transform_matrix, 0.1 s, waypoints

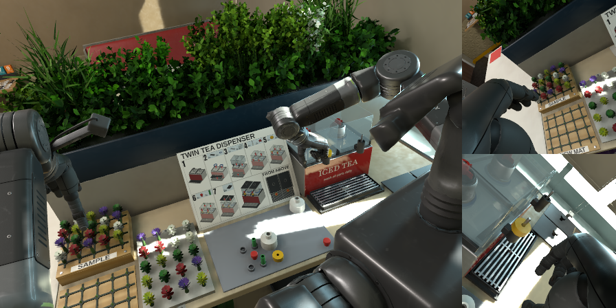R 463 -187 1045, 0 -3 -100, -8 -100 3, 21, tips 15 21 124, 15 72 126, 6 43 74, -10 41 66, -22 39 59. L 377 465 1313, 0 0 -100, -100 0 0, 96, tips 15 12 123, 21 -106 124, 4 -106 125, -13 -107 122, -28 -104 102. Base. Camera -143 393 1670, 74 -36 -56, -51 -85 -13
right matrix: 0.996 -0.084 -0.003 0.463 -0.084 -0.996 -0.032 -0.187 0.000 0.032 -0.999 1.045; gripper: 0.021; thumb: 0.015 0.021 0.124; index: 0.015 0.072 0.126; middle: 0.006 0.043 0.074; ring: -0.010 0.041 0.066; little: -0.022 0.039 0.059
left matrix: 0.000 -1.000 -0.001 0.377 -1.000 0.000 -0.002 0.465 0.002 0.001 -1.000 1.313; gripper: 0.096; thumb: 0.015 0.012 0.123; index: 0.021 -0.106 0.124; middle: 0.004 -0.106 0.125; ring: -0.013 -0.107 0.122; little: -0.028 -0.104 0.102
base: 0.000 0.000 0.000

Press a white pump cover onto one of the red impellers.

right matrix: 0.999 0.038 0.000 0.454 0.038 -0.999 -0.033 -0.136 -0.001 0.033 -0.999 1.027; thumb: 0.015 0.022 0.124; ring: -0.010 0.041 0.065; little: -0.021 0.039 0.059
left matrix: 0.000 -1.000 0.000 0.377 -1.000 0.000 -0.001 0.464 0.001 0.000 -1.000 1.313
base: 0.001 0.000 0.000
